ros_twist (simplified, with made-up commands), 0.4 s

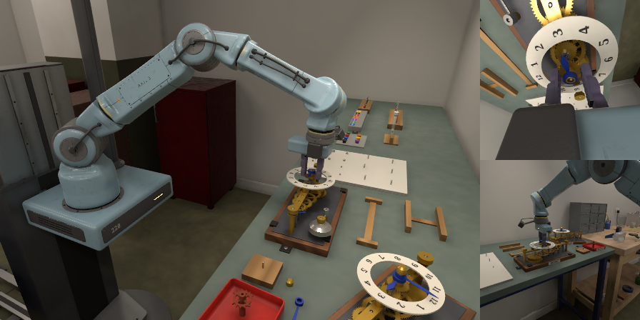R 659 194 105, 0 -1 -100, -99 14 -1, 28. Base. Camera 781 -530 461, -39 83 -41, 91 42 0

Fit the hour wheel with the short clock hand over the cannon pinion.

twist: {linear: {x: -0.002, y: -0.002, z: -0.007}, angular: {x: 0.00, y: 0.00, z: 0.00}}
gripper: {position: 0.000}
cmd_vel: {linear: {x: 0.000, y: 0.000}, angular: {z: 0.000}}
